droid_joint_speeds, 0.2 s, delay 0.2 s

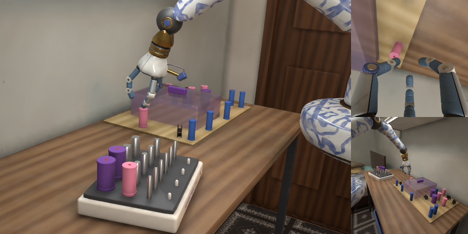R joints -24 52 -8 75 1 36 -59, 676 194 117, 32 2 -95, 19 98 8, 46, tips 0 -31 147, 27 15 147, -27 16 147. Torso joints 544. Base. Camera 36 1164 445, 45 -84 -31, -87 -49 6

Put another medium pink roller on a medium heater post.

[0.10, 0.06, 0.04, -0.04, -0.09, -0.03, -0.23, 0.67, 0.000, 0.000, 0.000, 0.000, 0.000, 0.000, 0.000, 0.000, 0.000, 0.000, 0.000, 0.000, 0.00]
